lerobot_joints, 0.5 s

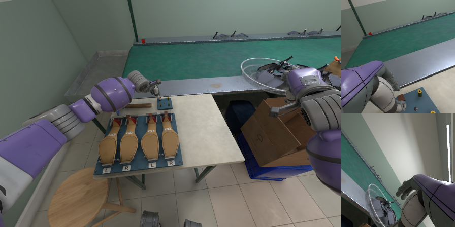R joints 49 43 -8 126 -1 -69 22, 586 -344 253, 55 -44 -71, 81 7 58, 68, tips 15 5 124, 23 88 125, 6 88 125, -10 41 66. L joints 86 35 -59 75 39 -52 62, 689 170 54, 10 -33 -94, -96 -28 -1, 14, tips 15 -27 125, 15 -68 126, 6 -43 74, -10 -40 66. Torso joints 335. Base. Head 10 50. Camera 188 13 510, 63 11 -77, 17 -98 0
{"right_j1.pos": 49.5, "right_j2.pos": 43.3, "right_j3.pos": -7.8, "right_j4.pos": 125.6, "right_j5.pos": -0.6, "right_j6.pos": -69.3, "right_j7.pos": 21.7, "right_grip.pos": 71, "right_thumb_x.pos": 15.0, "right_thumb_y.pos": 5.2, "right_thumb_z.pos": 124.3, "right_index_x.pos": 23.4, "right_index_y.pos": 88.0, "right_index_z.pos": 125.4, "right_middle_x.pos": 6.0, "right_middle_y.pos": 87.9, "right_middle_z.pos": 125.1, "right_ring_x.pos": -10.2, "right_ring_y.pos": 40.6, "right_ring_z.pos": 65.9, "left_j1.pos": 85.7, "left_j2.pos": 34.8, "left_j3.pos": -58.6, "left_j4.pos": 75.2, "left_j5.pos": 39.3, "left_j6.pos": -52.1, "left_j7.pos": 62.3, "left_grip.pos": 15, "left_thumb_x.pos": 14.8, "left_thumb_y.pos": -26.7, "left_thumb_z.pos": 124.6, "left_index_x.pos": 15.3, "left_index_y.pos": -68.0, "left_index_z.pos": 125.5, "left_middle_x.pos": 6.1, "left_middle_y.pos": -43.4, "left_middle_z.pos": 74.1, "left_ring_x.pos": -9.9, "left_ring_y.pos": -40.4, "left_ring_z.pos": 65.7, "t1.pos": 335.1, "forward.pos": 0.0, "left.pos": 0.0, "turn_left.pos": 0.0, "pan.pos": 9.9, "tilt.pos": 50.0}

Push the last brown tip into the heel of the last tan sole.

{"right_j1.pos": 49.5, "right_j2.pos": 43.3, "right_j3.pos": -7.8, "right_j4.pos": 125.6, "right_j5.pos": -0.6, "right_j6.pos": -69.3, "right_j7.pos": 21.7, "right_grip.pos": 71, "right_thumb_x.pos": 15.1, "right_thumb_y.pos": 5.3, "right_thumb_z.pos": 124.3, "right_index_x.pos": 23.3, "right_index_y.pos": 87.9, "right_index_z.pos": 125.4, "right_middle_x.pos": 6.0, "right_middle_y.pos": 88.1, "right_middle_z.pos": 125.2, "right_ring_x.pos": -10.2, "right_ring_y.pos": 40.6, "right_ring_z.pos": 66.1, "left_j1.pos": 84.7, "left_j2.pos": 34.1, "left_j3.pos": -58.6, "left_j4.pos": 73.6, "left_j5.pos": 38.4, "left_j6.pos": -50.4, "left_j7.pos": 62.2, "left_grip.pos": 1, "left_thumb_x.pos": 14.9, "left_thumb_y.pos": -35.6, "left_thumb_z.pos": 124.6, "left_index_x.pos": 15.4, "left_index_y.pos": -57.8, "left_index_z.pos": 125.7, "left_middle_x.pos": 5.9, "left_middle_y.pos": -43.8, "left_middle_z.pos": 73.6, "left_ring_x.pos": -9.9, "left_ring_y.pos": -40.5, "left_ring_z.pos": 65.7, "t1.pos": 335.1, "forward.pos": 0.0, "left.pos": 0.0, "turn_left.pos": 0.0, "pan.pos": 9.9, "tilt.pos": 50.0}
